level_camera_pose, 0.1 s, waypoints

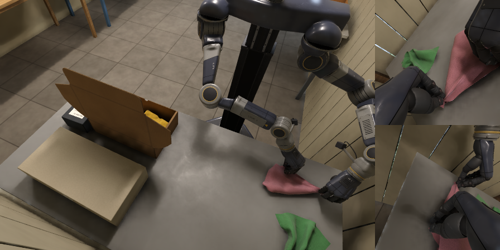R 482 846 397, 1 100 0, 76 -1 -65, 0, tips 15 37 126, 22 51 126, 4 51 127, -13 49 122, -27 50 109. L 580 822 275, 0 100 0, 81 0 59, 0, tips 12 -42 124, 21 -50 126, 5 -49 127, -13 -47 122, -28 -49 109. Base. Camera 1642, 3 81 59, 100 -4 0
R620711349501600500576499435000t500500500i500500500m500500500r500500500l500500500 L645706319500600500581500559000t500500500i500500500m500500500r500500500l500500500 B500500500

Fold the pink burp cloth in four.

R620713350500600500576500435000t505540479i497478489m501488493r500498500 Lt507463479i498522490m500512493l500499500
